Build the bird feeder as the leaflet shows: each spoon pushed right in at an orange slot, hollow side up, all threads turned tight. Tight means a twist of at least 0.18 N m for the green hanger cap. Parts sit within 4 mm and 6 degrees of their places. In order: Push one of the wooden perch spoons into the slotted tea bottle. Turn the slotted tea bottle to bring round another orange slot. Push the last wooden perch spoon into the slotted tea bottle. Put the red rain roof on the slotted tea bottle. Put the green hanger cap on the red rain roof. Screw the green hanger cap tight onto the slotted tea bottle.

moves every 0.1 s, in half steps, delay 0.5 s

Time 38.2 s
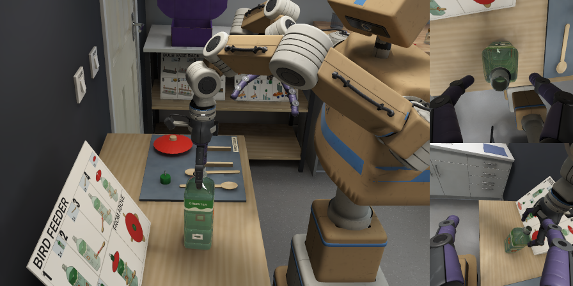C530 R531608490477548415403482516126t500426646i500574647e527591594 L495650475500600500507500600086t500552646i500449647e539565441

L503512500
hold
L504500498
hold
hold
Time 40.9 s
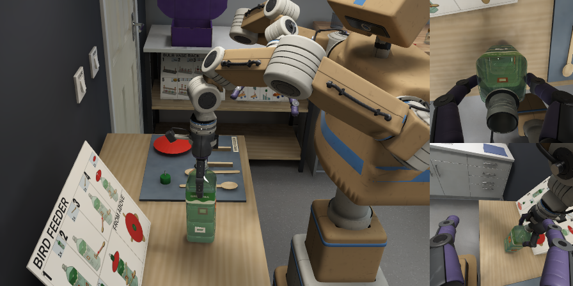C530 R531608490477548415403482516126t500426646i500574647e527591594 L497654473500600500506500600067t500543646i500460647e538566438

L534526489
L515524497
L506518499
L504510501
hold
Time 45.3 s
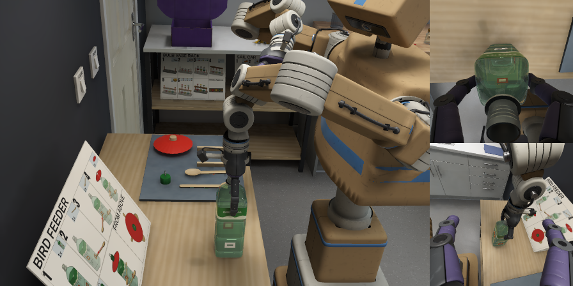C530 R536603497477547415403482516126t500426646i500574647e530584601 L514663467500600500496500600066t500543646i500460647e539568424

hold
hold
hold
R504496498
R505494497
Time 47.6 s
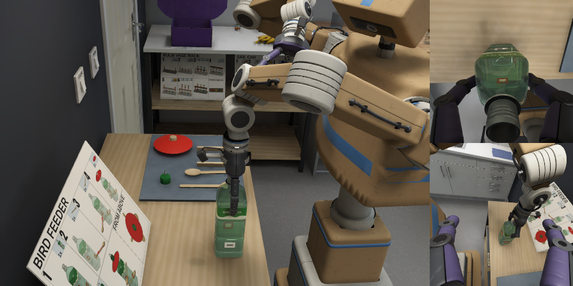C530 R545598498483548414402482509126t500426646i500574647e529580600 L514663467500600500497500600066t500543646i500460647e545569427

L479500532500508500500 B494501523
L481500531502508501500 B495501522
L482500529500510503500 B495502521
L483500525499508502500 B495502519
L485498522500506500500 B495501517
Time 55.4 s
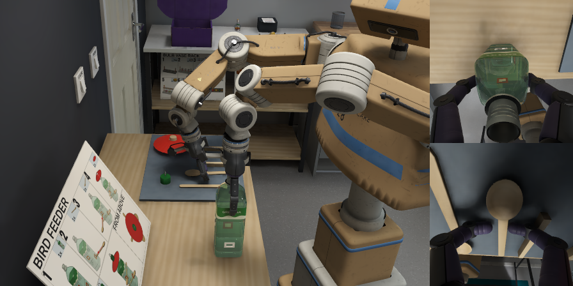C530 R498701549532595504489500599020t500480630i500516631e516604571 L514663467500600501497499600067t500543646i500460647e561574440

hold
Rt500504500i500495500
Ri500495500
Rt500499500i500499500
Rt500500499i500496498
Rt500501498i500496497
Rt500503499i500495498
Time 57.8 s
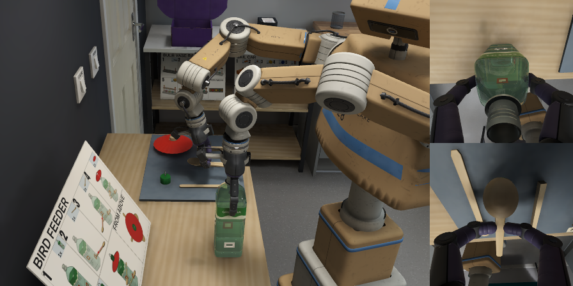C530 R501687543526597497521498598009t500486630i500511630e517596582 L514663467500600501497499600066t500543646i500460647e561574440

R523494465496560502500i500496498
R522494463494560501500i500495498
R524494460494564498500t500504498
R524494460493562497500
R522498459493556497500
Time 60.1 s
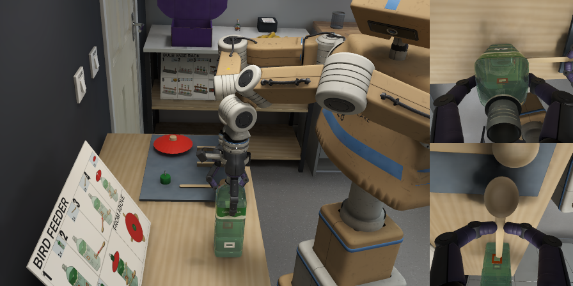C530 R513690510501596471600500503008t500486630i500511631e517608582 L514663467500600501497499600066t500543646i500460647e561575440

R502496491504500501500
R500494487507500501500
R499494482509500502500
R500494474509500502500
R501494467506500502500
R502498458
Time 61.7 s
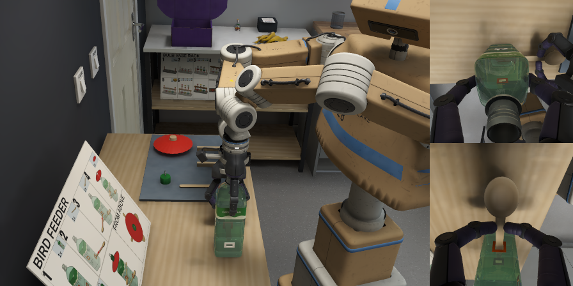C530 R513691489500597478600500503008t500486630i500511631e518607555 L514663467500600501497499600066t500543646i500460647e561575440

R502504497493500499500
R502504497494500501500
R504502495494500501500
R503498493
R503496490500500500500
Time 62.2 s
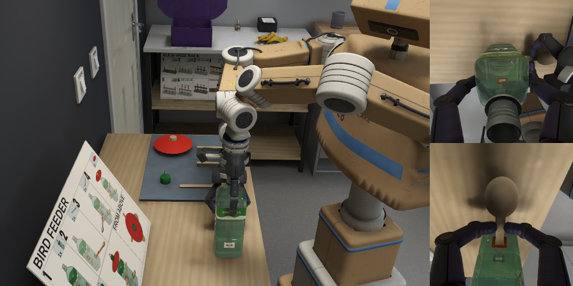C530 R513692486500597475600500503008t500486630i500511631e518609555 L514663467500600501497499600066t500543646i500460647e561575440

R503496490
R502496494
hold
hold
R503496500t500502499i500497498
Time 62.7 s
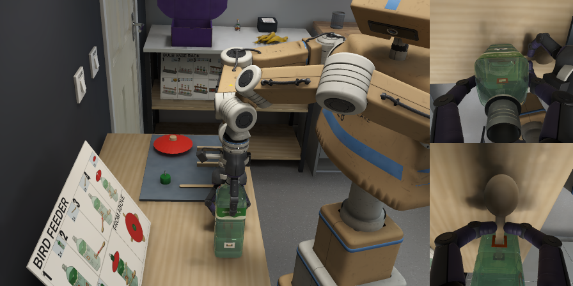C530 R513692485500596471600500503008t500486630i500511631e518610555 L514663467500600501497499600066t500543646i500460647e561575440

Rt500501500i500499500
Rt500499500i500501500
Rt500496500i500504500
Rt500494500i500506500
Rt500494500i500509500
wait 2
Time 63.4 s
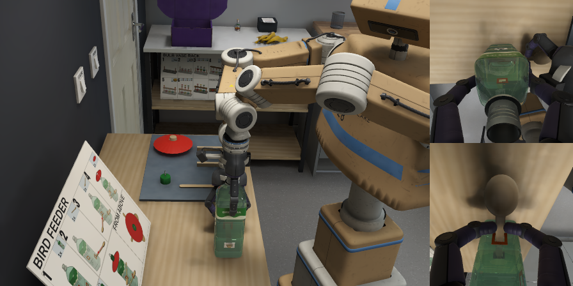C530 R513692484500596472600500503008t500486630i500511631e519610554 L514663467500600501497499600066t500543646i500460647e561575440

hold
hold
Rt500501500
R502494504496500499500
R501488506487500500500
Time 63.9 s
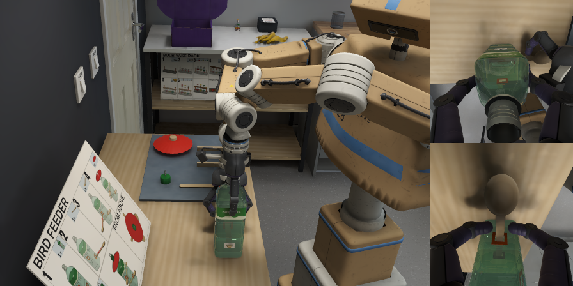C530 R513692484500596472600501503023t500479630i500519631e519610555 L514663467500600501497499600066t500543646i500460647e561575440

R498480512477500500500
R498474522468500498500
R499478543473500499500
R498488560483500499500
R499498571491498498500
R501506572
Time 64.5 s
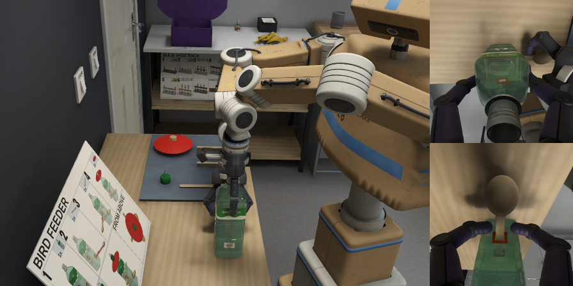C530 R513690484501594466600501503024t500480630i500520631e517611562 L514663467500600501497499600066t500543646i500460647e561575440

R502518552
R501526524500500500500
R502522494e499506489
R503512474e494500469
R503502461e494504462
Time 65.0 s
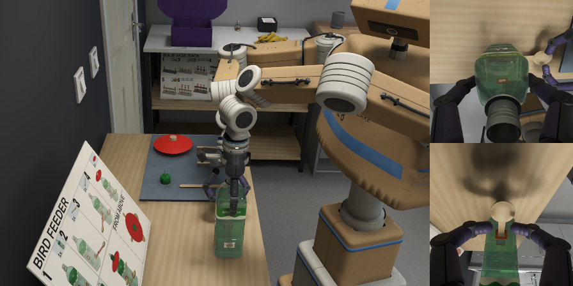C530 R512687498502587450600500503024t500480630i500520631e518614587 L514663467500600501497499600066t500543646i500460647e561575440

R504498460
R504498463
R504498463
R505496465
R504496470
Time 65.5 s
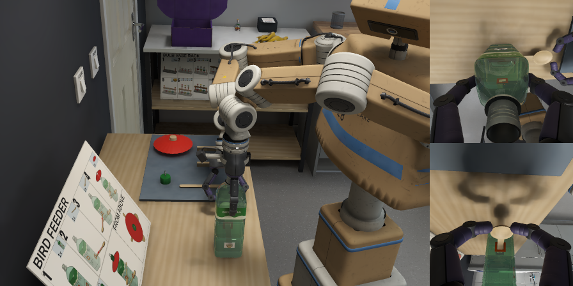C530 R512693499502587450600500504024t500480630i500520631e518616585 L514663467500600501497499600067t500543646i500460647e561574440

R502496478
R502496488
hold
R504498498
hold
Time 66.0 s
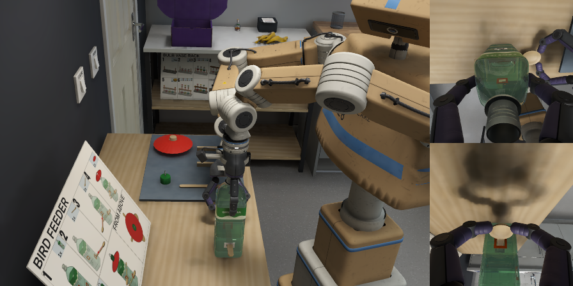C530 R512693490502587450600500504024t500480630i500520631e518617576 L514663467500600501497499600067t500543646i500460647e561574440

hold
hold
R502496504
R501492511
R501480521
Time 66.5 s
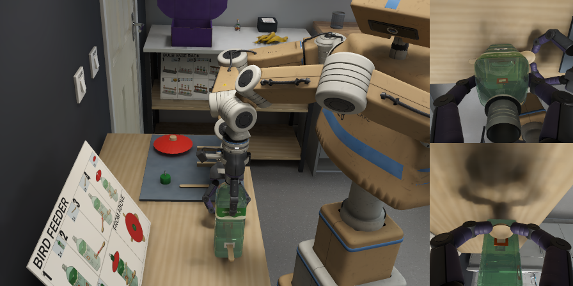C530 R512693488502587450600500504024t500480630i500520631e517617575 L514663467500600501497499600067t500543646i500460647e561574440

R502466532500502500500
R503452541503508500500
R502446545504516498500
R504458549509536495500
R506472553515556494500
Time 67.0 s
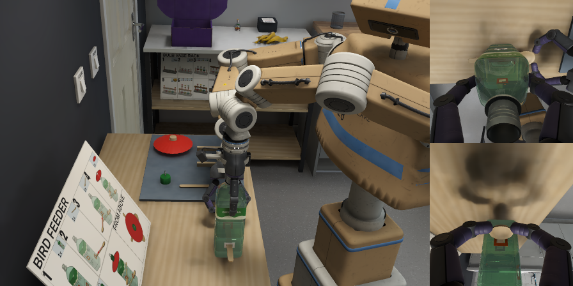C530 R512692489502587450600500504024t500480630i500520631e517616577 L514663467500600501497499600067t500543646i500460647e561574440

R508486557515574494500e497474500
R508496560514584496500e494470488
R508500563510590500500e495450465
R507500565507594503500e493422441
R508500563502592507500e500408420
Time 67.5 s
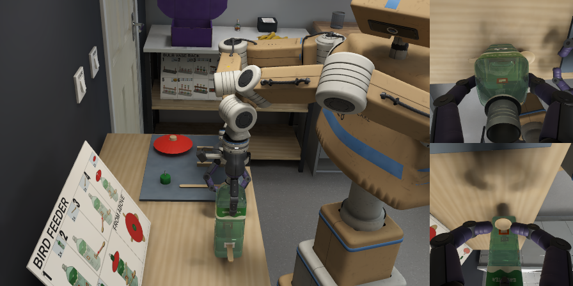C530 R512681501494589455599498484024t500480630i500520631e517609586 L514663467500600501497499600067t500543646i500460647e561574440

R508502563498588512500e510412398
R506506556496578515500e518428391
R504514549496568515500e521464394
R504524534497546510500e514504422
R505532519501524506500
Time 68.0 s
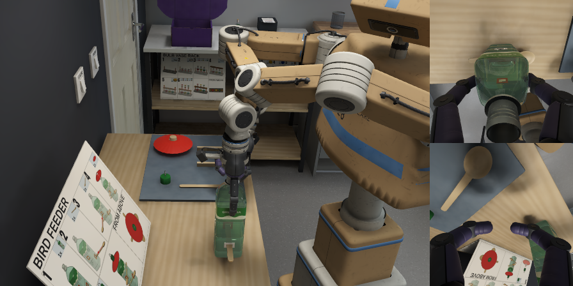C530 R513681519468592477558501419024t500480630i500520631e516594576 L514663467500600501497499600067t500543646i500460647e561574440

R504526508500510503500
R503518502
hold
R503500500
hold
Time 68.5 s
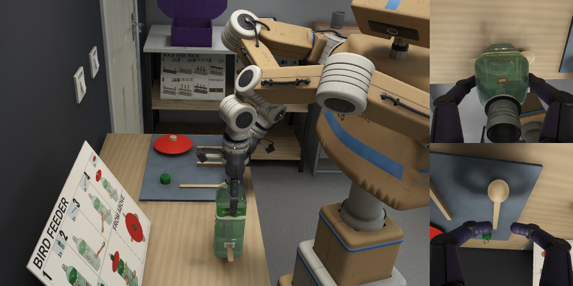C530 R513685531451587497506500400024t500480630i500520631e520587555 L514663467500600501497499600066t500543646i500460647e561574440

hold
R500500500
R496506499
R489516501
R482524501
R476528501
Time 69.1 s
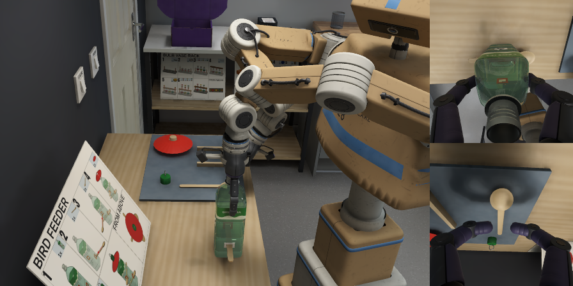C530 R513689532450587498503500400024t500480630i500520631e520590553 L514663467500600501497499600066t500543646i500460647e561574440

R476530501
R482528501500500500500
R488522498e492528519
R491516498e495526522
R494512501e498522519
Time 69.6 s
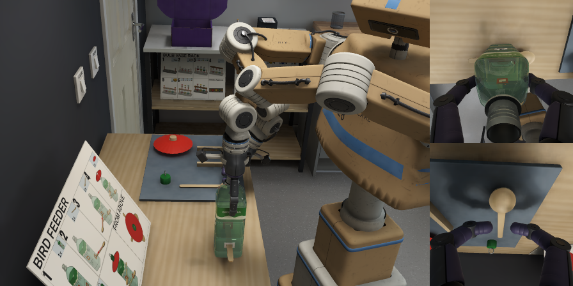C530 R509694532450587499503500400024t500480630i500520631e518594557 L514663467500600501497499600066t500543646i500460647e561574440

R498504499e497514513
R503502500
hold
Rt500499500
hold
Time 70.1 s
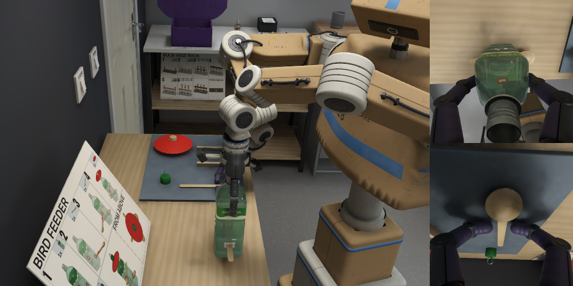C530 R505701532450587499503500400024t500480630i500520631e517601562 L514663467500600501497499600066t500543646i500460647e561575440

R503500500
Rt500504501i500496501
hold
Ri500496501
Rt500503500i500495500
Ri500495500
Rt500502500i500495500
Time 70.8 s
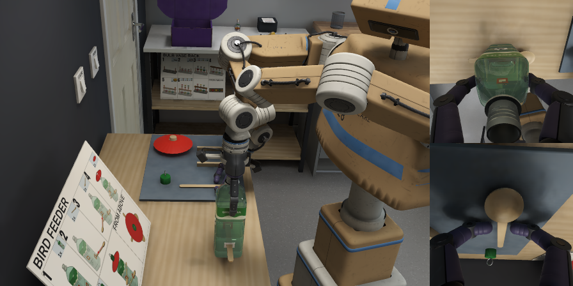C530 R505701532450587498503500400023t500480629i500520630e517602563 L514663467500600501497499600066t500543646i500460647e561575440

Rt500503501i500496501
Rt500499500i500499500
Rt500500499i500497498
Rt500501498i500496497
Rt500503499i500495498
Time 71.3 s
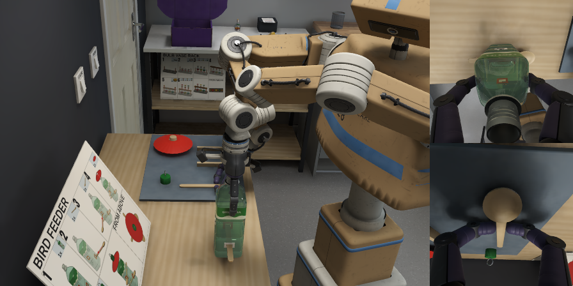C530 R505701532450587499503500400011t500485629i500513630e517602563 L514663467500600501497499600066t500543646i500460647e561575440

Ri500496499
R504494498 L503498500
R503490500 L503496500500498500500
R503484500 L504494498500492500500
R503478500t500501500i500498499 L504492501500478500500
R504468498 L504492501500462500500
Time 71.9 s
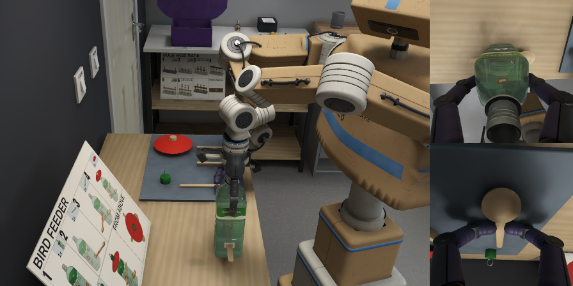C530 R505701532450587499503500400009t500486629i500511629e517602563 L514663467500600501497499600066t500543646i500460647e561575440

R502454497501496498500t500502500 L506494499500444500500
R501444496502490497500 L503496500500430500500
R496446492506476492500i500497499 L503498500500424500500
R493454487509460489500t500502499 L504498501500422500500
R490466484511450486500e504468562 L503496500499424502500
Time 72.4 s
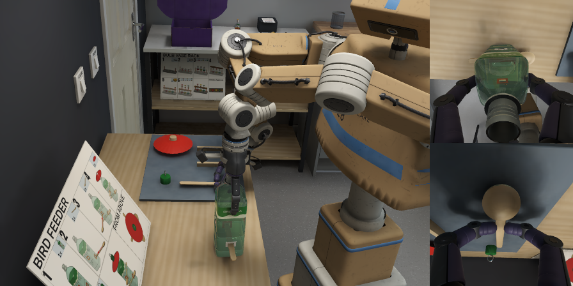C530 R505697532450587498503500400009t500486629i500511630e517599563 L514662467500600501482499598067t500543646i500460647e561575440

R490476484510446485500e505478558 L503498500500426500500e498508506
R489478481507440485500t500503499i500496499e508484555 L504498501500426500500
R489476478506434487500t500503498i500496498 L504498501500422500500e498504509
R488476480503434490500i500495498 L504498501500422500500e500500510
R488478480500432490500t500504498i500494497 L503498500500422500500
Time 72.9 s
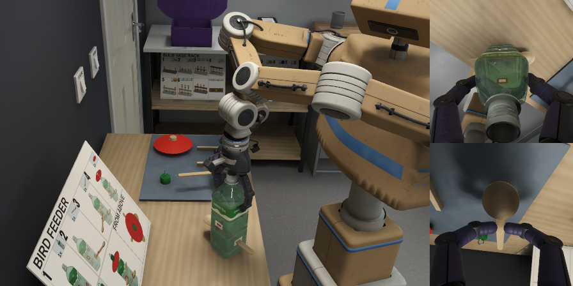C530 R503685530459591492529505405008t500486630i500511630e517588574 L513662467499600501424499565067t500543646i500460647e560578439

R488478480499432492500 L503498500500426500500e499504507
R488478480498432493500 L503498500500434500500
R489480481494436495500 L504500498500452500500
R489480481490438497500 L506502499500470500500
R489480481488438498500 L504502498
